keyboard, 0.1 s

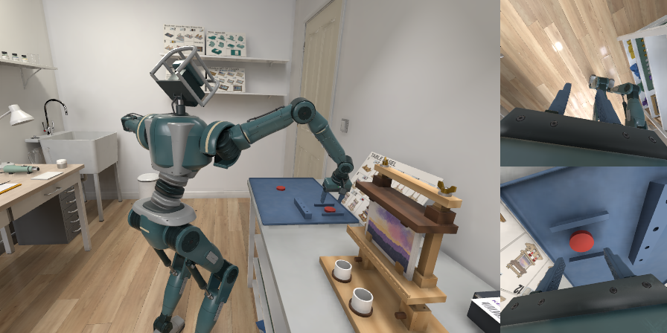R 390 454 1062, -4 93 37, -99 0 -11, 73. L -384 348 1492, 0 100 -1, 81 0 -58, 46. Base. Camera 514, 1 28 96, 100 -3 0

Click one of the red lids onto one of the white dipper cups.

R> f8 s1
